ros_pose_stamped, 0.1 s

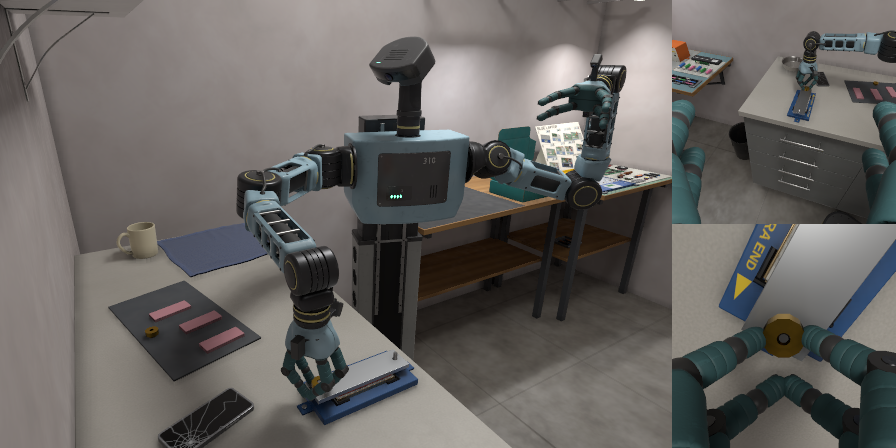R 585 -330 921, 0 0 -100, 63 78 0, 20, tips 18 -18 130, 19 18 130, -19 5 126, -19 -5 126. L 290 300 1330, 55 -78 -30, -81 -58 4, 112, tips 19 66 131, 19 -66 131, -19 -66 131, -19 66 131. Base. Camera 1184 -394 1440, -92 16 -35, 17 98 -1
right_pose: {position: {x: 0.5855, y: -0.3300, z: 0.9205}, orientation: {x: 0.332, y: 0.943, z: -0.001, w: 0.000}}
right_gripper: {position: 0.0196}
right_thumb: {thumb_x: 0.0179, thumb_y: -0.0180, thumb_z: 0.1299}
right_index: {index_x: 0.0186, index_y: 0.0179, index_z: 0.1303}
right_middle: {middle_x: -0.0186, middle_y: 0.0050, middle_z: 0.1264}
right_ring: {ring_x: -0.0186, ring_y: -0.0050, ring_z: 0.1263}
left_pose: {position: {x: 0.2904, y: 0.2998, z: 1.3302}, orientation: {x: 0.721, y: -0.358, z: 0.521, w: 0.285}}
left_gripper: {position: 0.1117}
left_thumb: {thumb_x: 0.0186, thumb_y: 0.0661, thumb_z: 0.1310}
left_index: {index_x: 0.0186, index_y: -0.0662, index_z: 0.1310}
left_middle: {middle_x: -0.0186, middle_y: -0.0662, middle_z: 0.1310}
left_ring: {ring_x: -0.0186, ring_y: 0.0662, ring_z: 0.1310}
base: {forward: 0.0000, left: 0.0000, turn_left: 0.000}

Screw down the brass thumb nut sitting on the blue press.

right_pose: {position: {x: 0.5800, y: -0.3347, z: 0.9210}, orientation: {x: 0.521, y: 0.854, z: -0.002, w: 0.000}}
right_gripper: {position: 0.0046}
right_thumb: {thumb_x: 0.0182, thumb_y: 0.0042, thumb_z: 0.1198}
right_index: {index_x: 0.0176, index_y: -0.0161, index_z: 0.1103}
right_middle: {middle_x: -0.0186, middle_y: -0.0150, middle_z: 0.1133}
right_ring: {ring_x: -0.0186, ring_y: 0.0150, ring_z: 0.1133}
left_pose: {position: {x: 0.2903, y: 0.3002, z: 1.3301}, orientation: {x: 0.720, y: -0.358, z: 0.521, w: 0.285}}
